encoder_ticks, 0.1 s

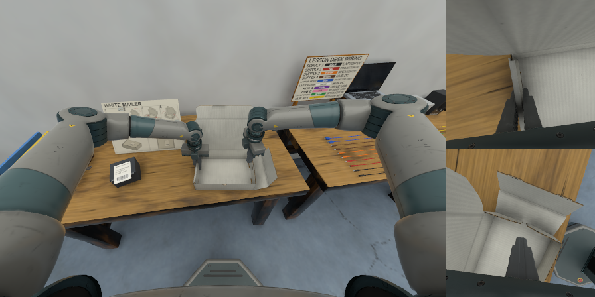R joints 89 31 -104 107 -101 76 -25, 588 -128 128, 9 -2 -100, -97 -24 -8, 0. L joints 83 25 -112 89 -97 67 -113, 621 138 23, 0 3 -100, 0 -100 -3, 10. Torso joints 774. Base. Head 0 47. Camera 136 1 698, 68 0 -73, 0 -100 0
3057,2399,861,3264,894,2914,1760,0,2993,2337,775,3062,941,2806,759,10,774,0,0,2048,2048,2582

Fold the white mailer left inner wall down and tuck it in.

3066,2377,844,3330,825,2913,1731,0,2998,2302,750,3044,929,2844,785,24,774,0,0,2048,2048,2582
